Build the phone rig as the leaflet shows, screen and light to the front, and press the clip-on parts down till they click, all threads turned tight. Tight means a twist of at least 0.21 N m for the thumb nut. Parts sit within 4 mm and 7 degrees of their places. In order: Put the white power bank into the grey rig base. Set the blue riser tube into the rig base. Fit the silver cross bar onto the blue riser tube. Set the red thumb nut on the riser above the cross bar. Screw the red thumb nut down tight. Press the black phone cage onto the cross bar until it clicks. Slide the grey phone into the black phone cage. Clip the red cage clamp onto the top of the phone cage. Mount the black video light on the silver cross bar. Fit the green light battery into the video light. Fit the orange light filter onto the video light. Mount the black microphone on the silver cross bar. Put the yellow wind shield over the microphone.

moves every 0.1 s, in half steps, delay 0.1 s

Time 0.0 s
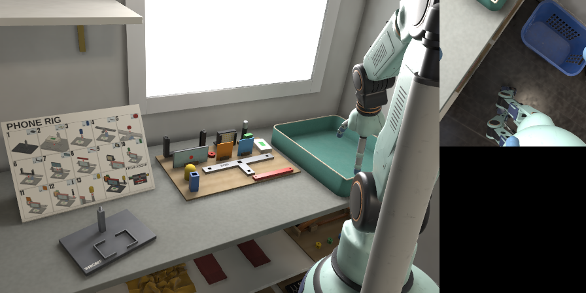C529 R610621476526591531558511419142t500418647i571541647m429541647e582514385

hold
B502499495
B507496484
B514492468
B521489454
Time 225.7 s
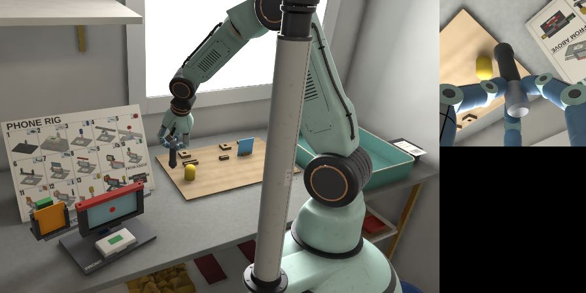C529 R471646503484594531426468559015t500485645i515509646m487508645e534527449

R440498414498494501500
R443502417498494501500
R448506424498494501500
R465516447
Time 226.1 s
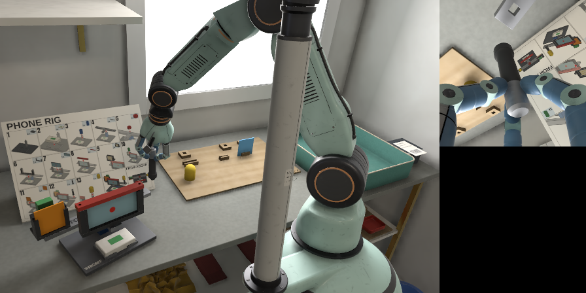C529 R459646486483594529424469556015t500485645i515509646m487508645e530527444

R482526471
R492518490
hold
R500500500500498500500
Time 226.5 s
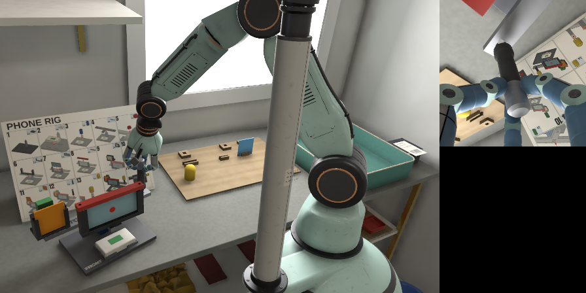C529 R454650478482594528423469556015t500485645i515509646m487508645e525530442

hold
hold
R502504500498500500500
R502508500
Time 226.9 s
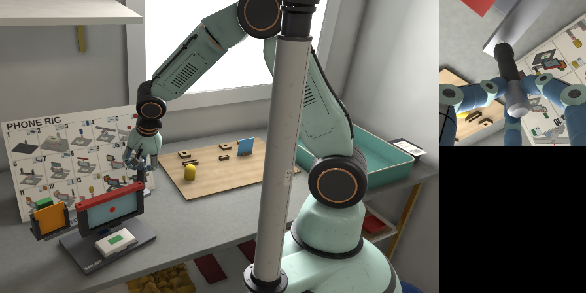C529 R454650478482594528422469555015t500485645i515509646m487508645e525530442

R500510502
R500510500t501528481i462478464
R500510500
R500510500
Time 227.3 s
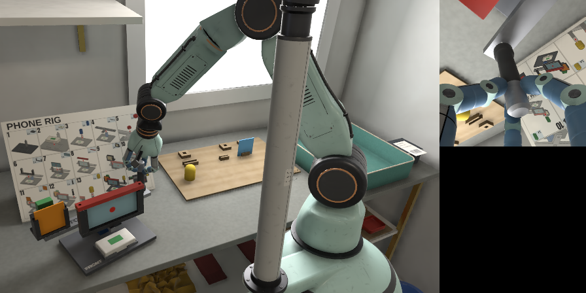C529 R454652479482595527422469555015t500485645i515509646m487508645e524531443

R500510500500498500500
R500508500
R500504500
hold
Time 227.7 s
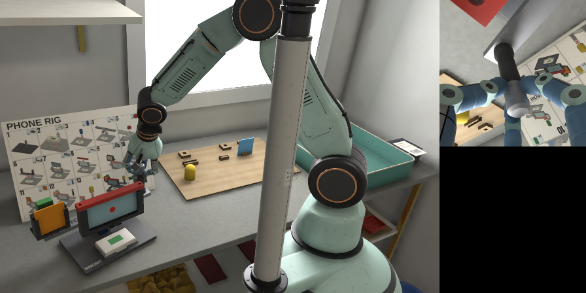C529 R454654478482595527422469555015t500485645i515509646m487508645e523531443

hold
R500504500
R500510500
R500514500
R500516500t501528482m535480470
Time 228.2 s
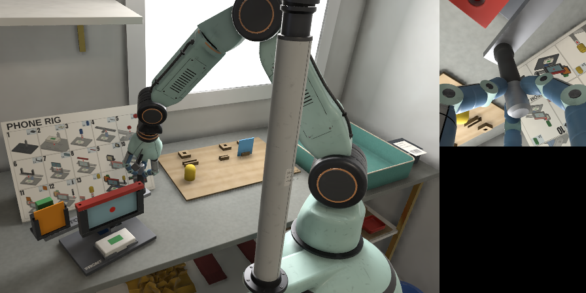C529 R454655478482594527422469554015t500486644i514509645m487508645e523532444

R500518500
R500518502t501527482
R500518502t500528481i463478467m536479468
hold
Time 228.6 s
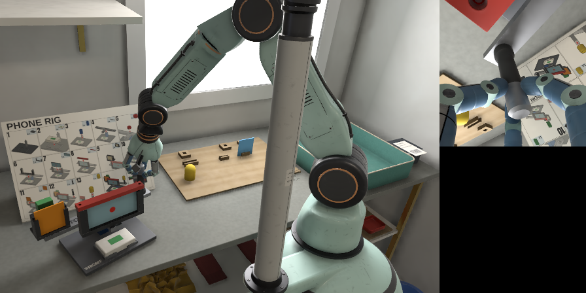C529 R454655478481594527422469554015t500487644i514510645m487508645e522532444

hold
R498508501t500515492i479487487m521488487
R500500502t500499500i499500500m501500500
R500498502t500498500i501501500m499501500
Rt500496500i503502500m497502500
Rt500494500i505503500m494503500
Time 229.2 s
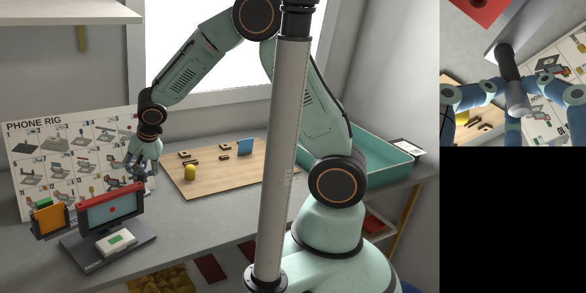C529 R454655478482595527422469555020t500483645i517511646m485509646e523532443

Rt500491501i506503500m493504501
Rt500493501
Ri502500501m497501501
Rt500499501
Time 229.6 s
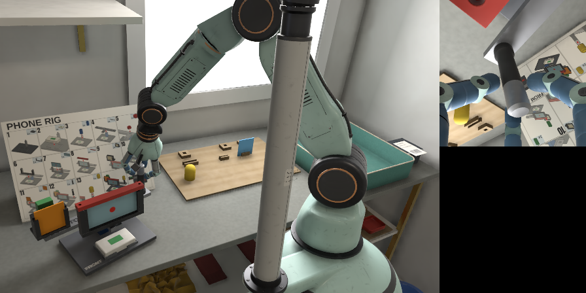C529 R454655479482595527422469555035t500475646i522513646m478513646e523532444

hold
R500496500t500493501i506503500m494504500
R500468500t500490500i508505500m492505500
R505438505498500501500t500491500
R521438532490498506500i505503500
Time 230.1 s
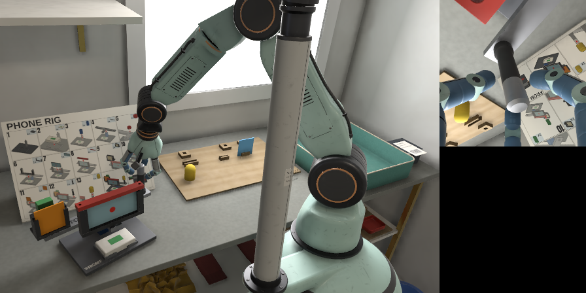C529 R454652479482594527422469555044t500469647i526515647m474515647e524530443

R539456561486496509500m498501500
R548494577488496507500
R550526584492496506500
R548546583500496502500
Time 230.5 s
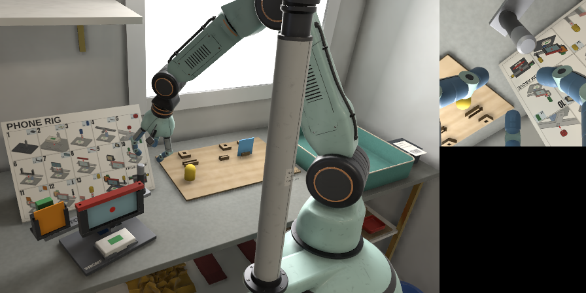C529 R461643490476595520423469555054t500465647i531518647m470518647e535526446

R547550581505496497500
R549550579508496494500
R549550581508496494500
R547550581506496493500
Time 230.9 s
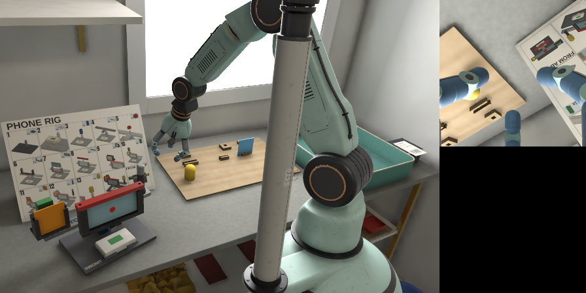C529 R472653508477595521421469553055t500465647i531518647m470518647e534530457

R547550581502498490500
R546550576498500489500
R541548569496500489500
R529544552496500491500
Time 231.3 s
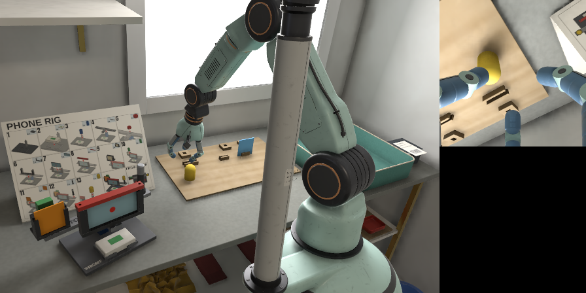C529 R485666527483596521418475551055t500465647i531518647m470518647e532541472

R517536531497500495500
R507520512499500498500
hold
hold
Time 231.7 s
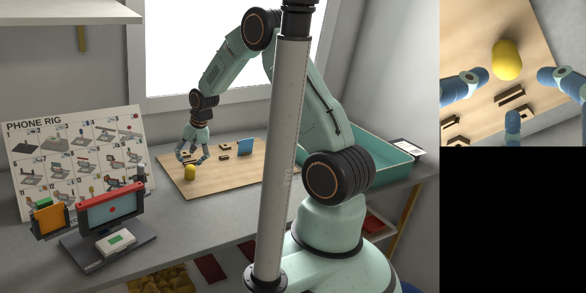C529 R488672533487597518417479551055t500465647i531518647m470518647e532545476

R500522500
R502546500
R500554500
R500550500
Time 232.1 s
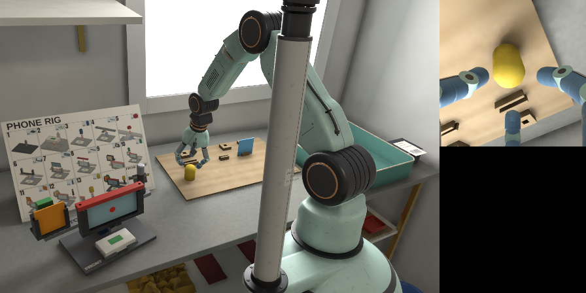C529 R488677533487597518417479551055t500465647i531518647m470518647e530548478

R500542500
R500532500
R500518500
hold
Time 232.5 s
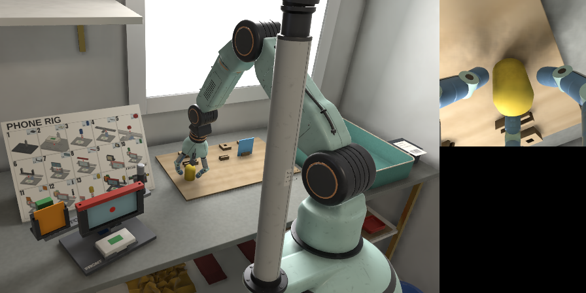C529 R488687533487597518417479552055t500465647i531518647m470518647e527554482

hold
hold
Rt500512500i489494500m510494500
hold
Rt500502499i497498499m503498499
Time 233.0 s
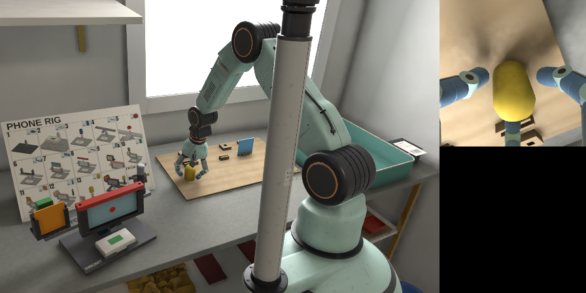C529 R488687533487597518417479551045t500470647i527516647m473515647e527554482

Rt500507498i490494496m510494497
Rt500512495i484491492m516491493
Rt500517495i480488491m520489491
Rt500515494
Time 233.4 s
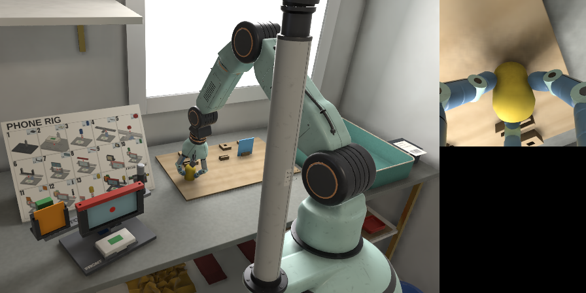C529 R488687533487597518417479551035t500474646i522513646m478512646e527554482

hold
Rt500514494
hold
hold
R500486500
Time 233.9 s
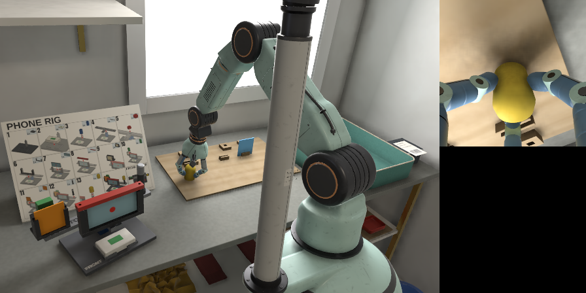C529 R488687533487597518417479551033t500475646i521512646m479512646e527554482

R500470500
R500464500
R500468500
R500482500
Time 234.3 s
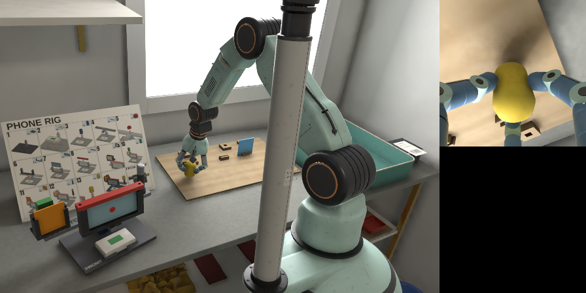C529 R488681533487597518417479551033t500475646i521512646m479512646e529549479

hold
hold
R487480478500498500500
R472458454500496500500
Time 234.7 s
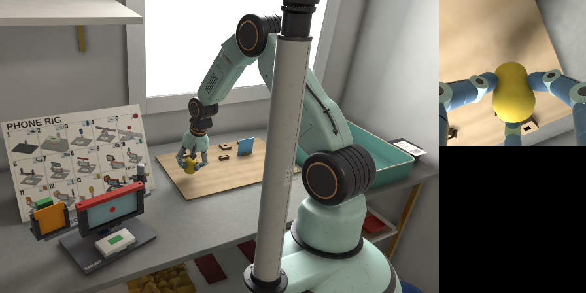C529 R488679533487597518417479551033t500475646i521512646m479512646e529548477

R463444438500496500500
R459440431500494498500
R457436428499490498500
R455436430497486497500
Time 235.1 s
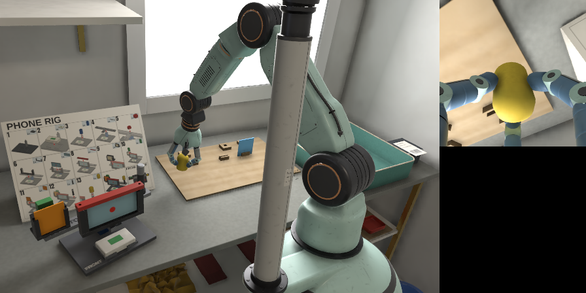C529 R479667519486597518414479547033t500475646i521512646m479512646e529538466

R455434430497484497500
R455434428499484498500
R455436428499484498500
R455438430498484500500i481490491
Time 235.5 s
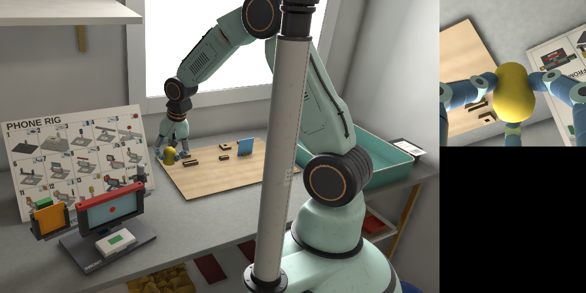C529 R469652503486598516409481537033t500475646i521512646m479512646e531531454

R455438430498488500500
R455440430497490497500
R455452428497492497500
R456468432498494500500
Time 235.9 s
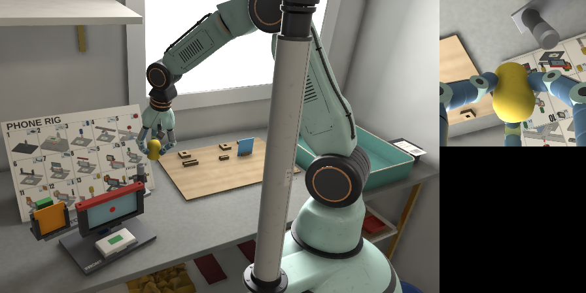C529 R458639488486598513406483529033t500475646i521513646m479512646e531527446

R472500454
R486526480
R495524495
hold
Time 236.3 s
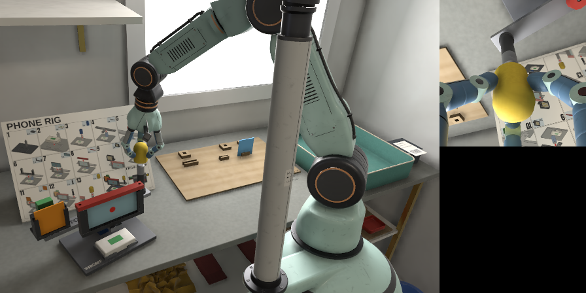C529 R453639479486598513405483527033t500475646i521513646m479512646e529528444

hold
hold
R500504502
R500508502498500500500
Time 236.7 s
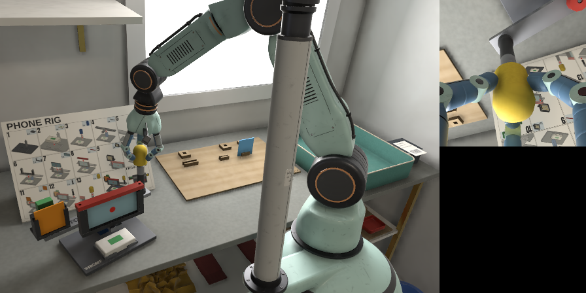C529 R453640479486598512405483527033t500475646i521513646m479512646e529528444

R500510500
R500510500
R500512500
R500512500
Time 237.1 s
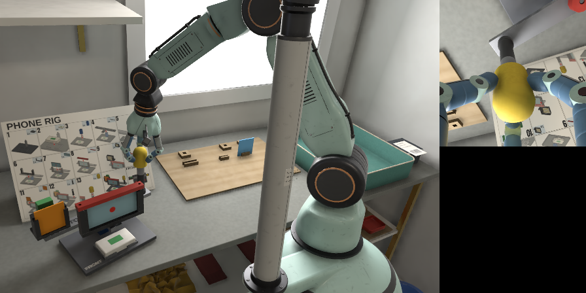C529 R453643479486598512405484528033t500475646i521513646m479512646e527529445

hold
hold
hold
R500514500
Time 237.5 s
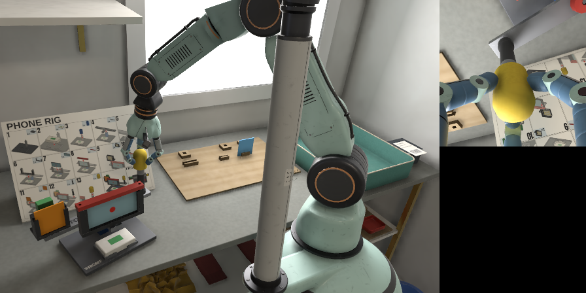C529 R453644479486598512405484528033t500475646i521513646m479512646e527529445

R500526500500498500500
R500528500
R500524500
R500516500
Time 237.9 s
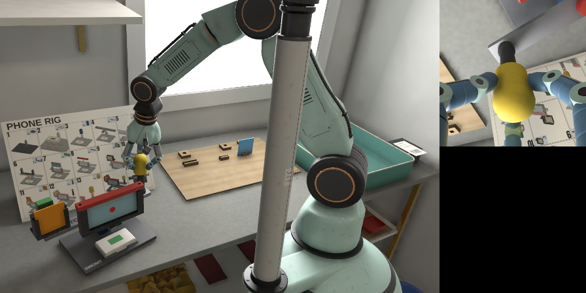C529 R453649479486598511405484527033t500475646i521512646m479512646e524531446

R500512500
hold
hold
hold
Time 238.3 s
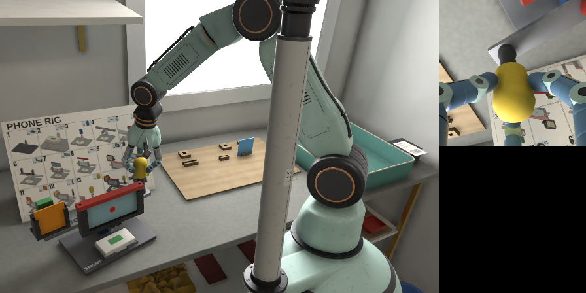C529 R453651479486598511405484527033t500475646i521513646m479512646e524532447

Rt500507497i490495496m509495496
Rt500499500i499500500m501500500
Rt500498500i502501500m498501500
Rt500496500i504502500m497502500
Rt500493500i507504500m493504500
Rt500493500i507504500m493504500
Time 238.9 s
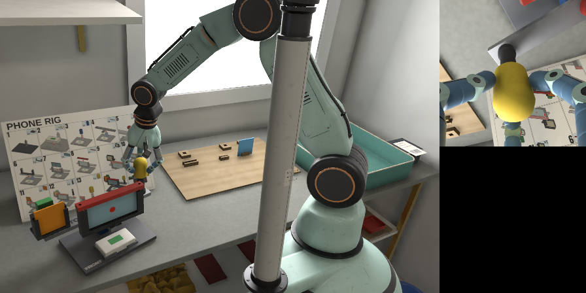C529 R453651479486598511405484527042t500470646i525515646m475514646e524532447

Ri505503500
Ri502501500m498501500
hold
hold
R500466500t500487500i511506500m489507500
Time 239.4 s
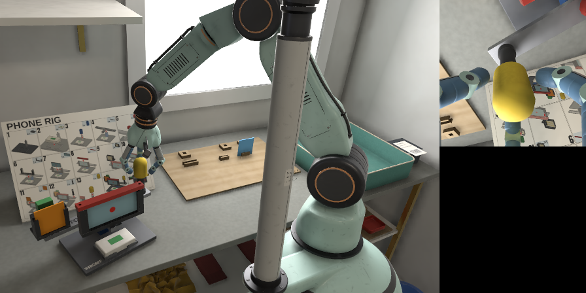C529 R453651479486598511405484527053t500465646i530517646m470517646e524532447

R507430496501500502500t500477500i521512500m479512500
R535420483501502513500
R562428471501502521500t500487500
R576438464502504519500i505503500m495503500
